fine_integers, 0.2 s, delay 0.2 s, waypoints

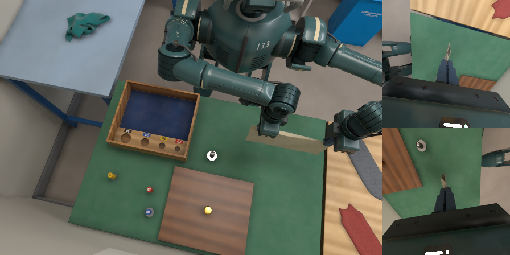R 382 103 214, 0 -1 -100, -100 -1 0, 2. L 384 314 215, 0 0 -100, 100 1 0, 2. Base. Camera 678 -56 961, -32 -7 -95, -21 98 0
38247,10324,21369,22339,-22019,138,219,38446,31405,21511,22100,22295,52,239,0,0,0

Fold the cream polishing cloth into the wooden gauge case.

38279,10282,21296,22328,-22015,109,41,38442,31404,21423,22178,22176,195,239,0,-118,-25
